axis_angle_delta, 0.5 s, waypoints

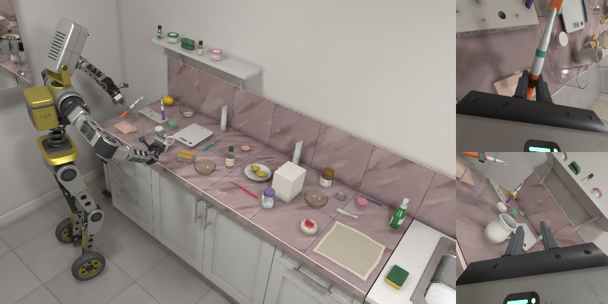R 442 -309 171, 64 76 1, 32 -28 90, 34. L 439 124 108, 40 -50 -77, -30 -86 41, 16. Base. Camera -340 -1919 1325, 50 65 -57, 82 -57 8

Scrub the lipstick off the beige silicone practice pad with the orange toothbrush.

right position: 0.0 0.0 -0.1
left position: 4.1 0.8 1.0; rotation: -0.25 -0.89 -0.38 21.4; gripper: 0.0
base: 0.0 0.0 0.0
